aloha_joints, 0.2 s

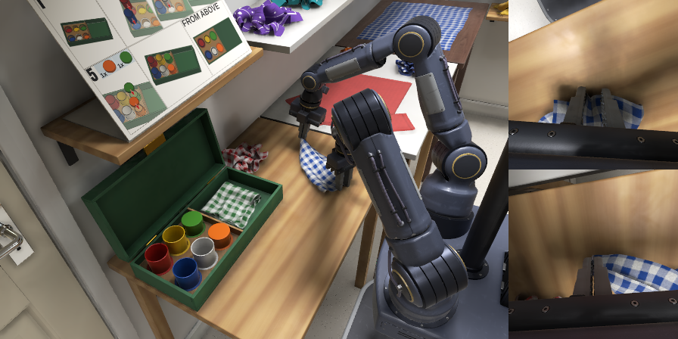R joints -22 32 -32 90 -3 50 -90, 536 -253 47, 18 0 -98, -98 7 -17, 2. L joints -40 46 14 97 -29 59 44, 339 -106 13, 2 4 -100, 47 88 4, 20. Torso joints 330. Base. Camera 93 744 802, 42 -64 -64, -87 -49 -8
[-0.707, 0.806, 0.244, 1.695, -0.503, 1.028, 0.761, 0.18, -0.390, 0.560, -0.566, 1.575, -0.051, 0.868, -1.573, 0.02, 0.330, 0.000, 0.000, 0.000]

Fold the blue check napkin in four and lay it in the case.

[-0.715, 0.814, 0.234, 1.695, -0.515, 1.029, 0.770, 0.15, -0.390, 0.561, -0.566, 1.574, -0.051, 0.870, -1.573, 0.04, 0.330, 0.000, 0.000, 0.000]
